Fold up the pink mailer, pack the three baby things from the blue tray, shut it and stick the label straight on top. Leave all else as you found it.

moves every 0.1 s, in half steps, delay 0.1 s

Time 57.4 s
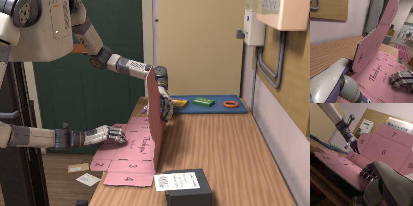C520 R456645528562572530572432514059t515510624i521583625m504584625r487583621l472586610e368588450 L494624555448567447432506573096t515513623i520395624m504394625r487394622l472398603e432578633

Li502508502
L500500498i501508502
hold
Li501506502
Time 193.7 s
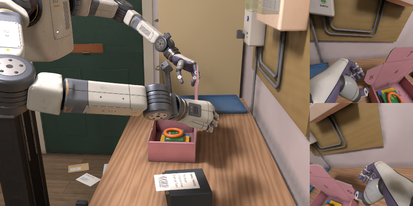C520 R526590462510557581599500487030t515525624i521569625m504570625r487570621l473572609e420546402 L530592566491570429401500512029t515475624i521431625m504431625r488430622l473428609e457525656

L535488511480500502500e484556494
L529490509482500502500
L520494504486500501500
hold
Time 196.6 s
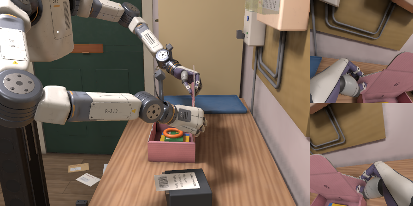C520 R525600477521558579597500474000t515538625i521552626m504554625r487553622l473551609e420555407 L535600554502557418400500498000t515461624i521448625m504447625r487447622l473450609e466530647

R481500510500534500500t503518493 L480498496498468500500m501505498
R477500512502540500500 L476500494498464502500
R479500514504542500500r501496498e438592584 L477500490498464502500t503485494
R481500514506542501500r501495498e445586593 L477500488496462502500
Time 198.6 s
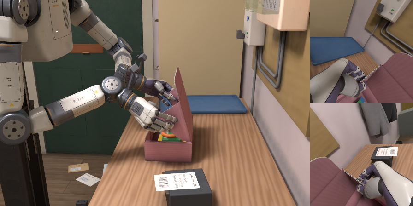C520 R507604490582550529527512404001t515542624i523558627m504557626r487554622l473549609e389595467 L514605546571550450449488415001t516460623i522443627m504444626r488448621l473450609e456569627

R483552512e489496473 L482546498
R491546511e491498487 L488538497
R497536510e494498495 L494528495
Re500500496
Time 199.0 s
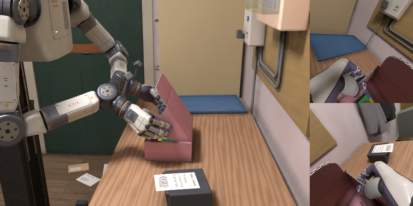C520 R503610490582549529527511404001t514541624i523558627m504557626r487554622l473549609e386595462 L511611546571550450449488415001t516460623i522443627m504444627r488449621l473450609e452573627

R505522509
L503512492
hold
hold
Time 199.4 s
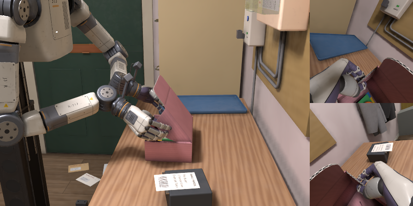C520 R503611490582549529527512404001t514541624i523558627m504557626r487554622l473549609e385595462 L510612547571550450449488415001t516460623i522443627m504444627r488449621l473450609e451573627

Rt502514495i497486495m500494497r501497499
Rt501506498i499494498m500497499r500499500
Rt500499500i500501500m500501500r500501500l500501500
Rt500497500i500502500m500503500r500503500l500503500
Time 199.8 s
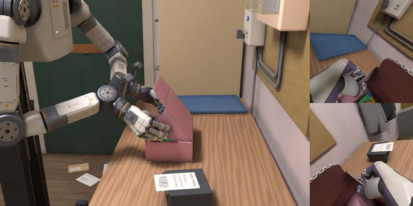C520 R503612490582550530527512405003t514541624i523559627m504558627r487555623l473549609e385595462 L510612547571550450449488415001t515460623i522443627m504444627r488449621l473450609e451573627

R504512504t500496500i500503500m500504500r500505500l499505500
R504510502504498504500t500487500i500513499m500510499r500511499l499515500
Ri499512498m501510498r500508499
Rt501493501i498505497m501506499r500507500 Lt502487496i498514495m500509496
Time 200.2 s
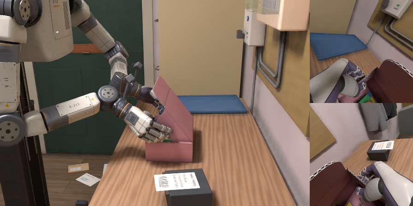C520 R503613491580551531528514405015t514535624i524566628m504564626r487561622l472557609e385595461 L511613547571550450449488415001t516460623i522443627m504444627r488449621l473450609e451573627

Ri497497498r500503500l500506500 L500506496
Ri498495499
R500502498i499495501m500499500
R492500499498498500500i500495501m499498500
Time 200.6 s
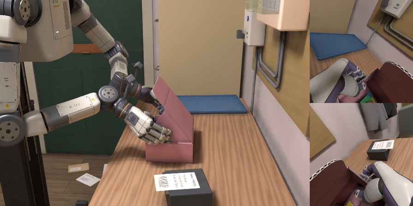C520 R503613491580551532528515405028t515528625i521570625m505570625r487567622l472568609e386595462 L511613546570550450449487415001t515460624i522444626m504444627r488449621l473450609e451573627

R480498498498494500500i500495500m499498500
R456494498494490499500i500495499m500497500
R434490496490484499500t500499500m500499500l500501500e442478450
R436482494482480502500i500495499e453476443
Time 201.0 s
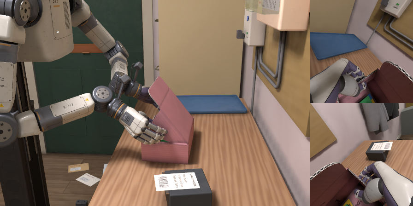C520 R497612491578552534533511406025t515528625i521568626m504567625r487567622l472569609e381594459 L511613546570550449448487415000t515460624i522446626m504445626r488449621l473450609e451573627

R457480490475480508500i500497499r500501500l500501500e479480448 Lt503485495i498510496m501508496
R479478490471482511500t500499500i500502500e500486456
R487478489471482513500i500504500l500501500
R489476489468482515500
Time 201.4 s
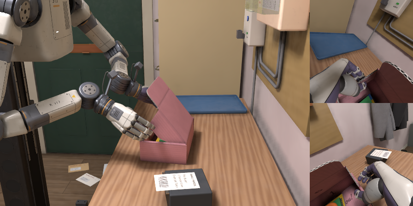C520 R489608489571562534545498411025t515526625i521566625m504567625r487568622l472570609e376589448 L511613546570551449448487416000t515460624i521446626m504445626r488449621l473450609e451573627

R489476491468480515500t500499500m500501500l500501500
R489476491469480513500
R491476493469480513500
R492472503467482511500e528496479
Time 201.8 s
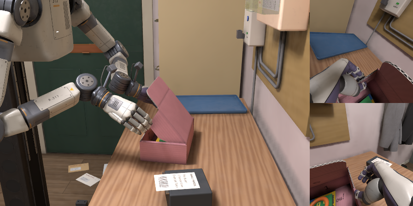C520 R486605487561574529556485419028t515526625i521568625m504568625r487568622l473571609e379587441 L511613546570551449448487416000t515460624i521446626m504445626r488449621l473450609e451573627

R493468515467482505500e529502489
R493462527466482499500e528506503
R494460538466482497500e529510511
R494458542466482495500
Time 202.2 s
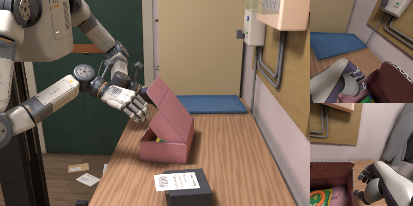C520 R484597490555582516568467434028t515525625i521568625m504568625r487568622l473571609e385587439 L511613546570551449448487416000t515460624i521446626m504445626r488449621l473450609e451573627

R496458542466480495500
R494456544466480495500
R496456544466480495500
R502458542469480493500
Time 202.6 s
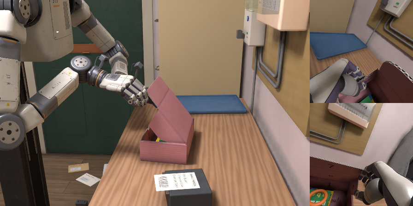C520 R482590497556583505573453451028t515525625i521568625m504568625r487568622l473571609e391590443 L511613546570551449448487416000t515460624i521446626m504445626r488449621l473450609e451573627

R510462543469482489500
R520464544471482483500e547504513
R528464545472482481500
R532466543474482479500
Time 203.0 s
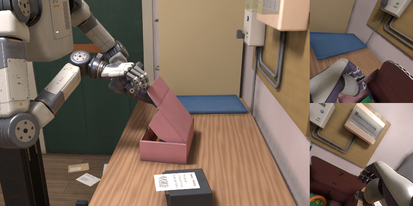C520 R485580507564576493573436476028t515525625i521568625m504568625r487568622l473571609e399591447 L511613546570551449448487416000t515460624i521446626m504445626r488449621l473450609e451573627

R530468541476484480500
R523476530481488484500
R514486517489492491500
R507494507
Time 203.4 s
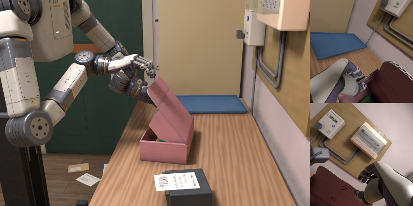C520 R490574514574567489566425493028t515525625i521568625m504568625r487568622l473571609e407591449 L511613546570551449448487416000t515460624i521446626m504445626r488449621l473450609e451573627

hold
R500502500500498500500
R500502500
R500500500500500500500
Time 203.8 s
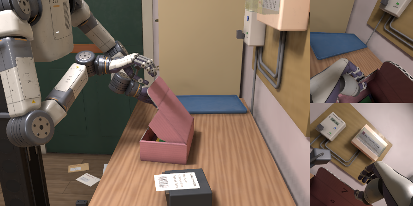C520 R491573515575566489566425495028t515525625i521568625m504568625r487568622l473571609e408591449 L511613546570551449448487416000t515460624i521446626m504445626r488449621l473450609e451573627

R500500500500502502500 Lt505479490i499513494m500511494r500501500
R496502498502508504500 Lt506470484i499519491m501513492r500502499
R494508497501512506500t500503499r500498500l500497500 Lt506469484
R500520496501512506500t501509498i500497500m500498500 Lm501513492r500502499
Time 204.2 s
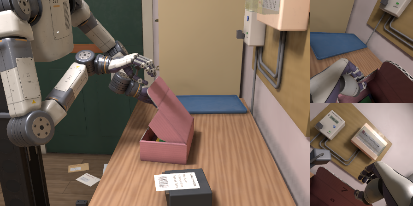C520 R490574514574567488566426493028t515525625i521568625m504568625r487568622l473571609e408591450 L511613546570551449448487416000t516459623i519446625m504445626r488450620l473450609e451573627

R511532495502510504500t500506500i500496500m500495500r500495500l500495500e501500506 Li503519492m499514493r500501500
R521540492i500496500r500495500l500495500e505496494
R525540492500502502500t500501501i500496500m500495500r500495500l500495500
R521532494t500504500i500496500m500495500r500495500l500495500 Lt504469484i499518492m504512494
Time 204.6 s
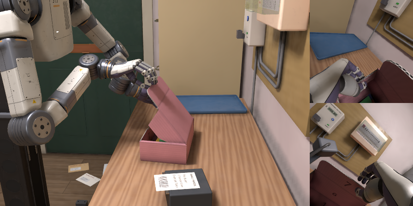C520 R492580513571569484568428488017t515532624i521564625m504564625r487563622l473564609e408592452 L511613546570551450448487415000t516460624i521447626m500446626r488452620l473450609e451573627

R514520497t500505500i500496500m500495500r500495500l500495500 Lt502480492i499511496m503508496
R506512499t500505500i500495500m500495500r500495500l500495500 Lt499497499i498502499m500501500
Rt500504500i500495500m500495500r500495500l500494500 Lt498502500i498499500m498498500r500498500l500498500
Rt500505500i500495500m500495500r501495500l500494500 Lt499504500i500497500m498496500r500496500l500496500
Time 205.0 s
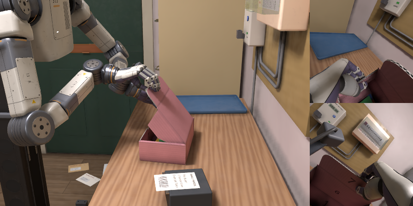C520 R495584512570569484568428488007t515537625i521559625m504558625r487557622l473559609e408592451 L511613546569551449448487416000t517461624i522446626m502446626r488451620l473450609e451573627

Rt500505500i500495500m500495500r501495500 Lt499507500i500492500m499491500r500493500l500491500
Rt499500500i500495500m500495500 Lt499512500i499486499m501490500r499489501l499483500
Rt500508498i500497499m500498499r500498499 Lt499508500i499489499m501492499r500492501l500487500
Rt502522491i499492496m501496497r500497498l500498499 Li500496499m502497499r500494501l500492500
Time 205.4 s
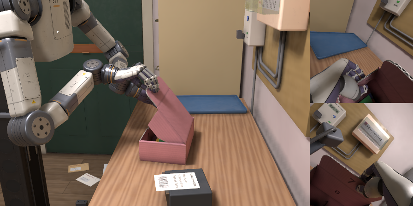C520 R495584512570569484568428488000t515538625i521554626m504553626r488552622l472553609e408592451 L511613546569551449448486416020t516471624i521435625m501435626r488442620l472436609e451573627

Rt504534483i499486492m501493495r500496498 Li500501500m503499500r500493501l500497500
Rt505535481i499483492m501491495r501495498l501498499
hold
Rt504533482i496483492
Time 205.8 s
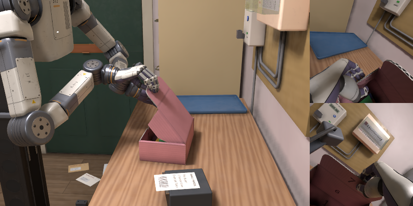C520 R495584512570569484569428489000t517541624i526553625m504553625r487552622l473553609e408592451 L511613546569551449448486416024t516473624i521434625m504433625r488434621l473431609e451573627

Rl499499500
L498500502
L491500505500504500500
Ri492483491l500498500 L473496513502514498500
L459492526504524496500t499502500i500498500m500499500r500498500l500498500
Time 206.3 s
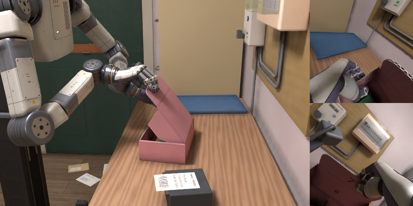C520 R495584512570569483569428488000t518541624i528553625m504553625r488552622l473552609e408592451 L510613546568551448447486416024t516473624i521434625m504433625r488434622l472431609e451573628

L456490538505532494500
Rt503533482l502497499 L472484544505536492500t500504500i500496500m500496500r500496500l500496500
L501478550505538492500m500497500
L529474553503538492500t500509500i500491500m500491500r500491500l500491500
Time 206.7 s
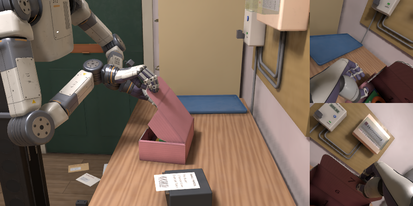C520 R495584513570570484569428489000t516541624i522554625m504553625r488552622l473552610e408592451 L503612551560551439433490426027t515474624i521432625m504432625r488432622l473430609e446564641

L543472554503538492500t500520500i500480500m500480500r500482500l500481499
L548474547503540494500t500529500i500471500m500471500r500472500l499474495
L550478527504540496500t501525500i500475499m500473500r500474500l500478493
L553482511506538499500t500517498r500483499l500488494
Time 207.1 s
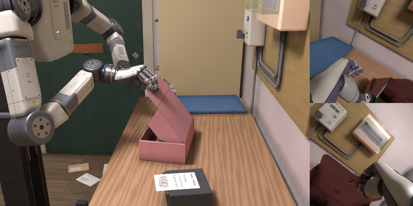C520 R495584513570570484569428489000t516541624i522554625m504553625r488552622l473552609e408592451 L508606562542550424414496449070t515495625i521409626m504410626r487411622l472408608e444548655

L554486499508538499500i500494499r500492499
L555486493508538499500
Rt503533482i498483492r501494497 L555486489508538499500t500501500r500499500
L555486489508540499500e546470484
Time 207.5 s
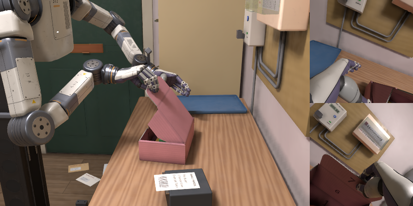C520 R495584512570569484569428489000t516542624i522554625m504553625r488552622l473552609e408592451 L519603563521553418403499474096t515512623i521394624m504394626r487393621l473399604e447540657

L553488489510538499500
L548490486512536503500
L538492480516532506500
L530494477523530508500
